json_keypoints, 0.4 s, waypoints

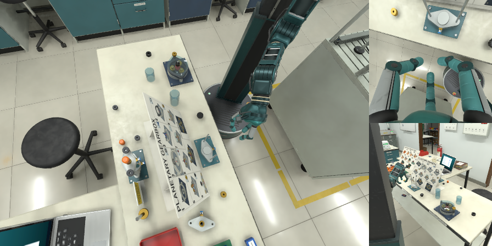R 531 -67 137, 35 -5 -94, -90 -29 -32, 36, tips 0 -26 152, 23 13 152, -23 13 153. Base. Camera 818 -272 787, -37 -5 -93, -27 96 6
{"arm": {"points": [488.7, -61.5, 249.5, 555.7, -59.2, 146.2, 505.5, -75.5, 128.3], "thumb": [0.0, -26.2, 152.2], "index": [22.5, 13.0, 152.3], "middle": [-22.7, 13.1, 152.6]}, "base": [0.0, 0.0, 0.000]}

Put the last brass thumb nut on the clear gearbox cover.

{"arm": {"points": [492.7, -61.9, 247.7, 559.0, -59.6, 143.9, 509.2, -75.7, 126.4], "thumb": [0.0, -26.3, 152.2], "index": [22.9, 12.9, 151.9], "middle": [-22.9, 13.1, 152.7]}, "base": [83.2, 0.0, 0.002]}
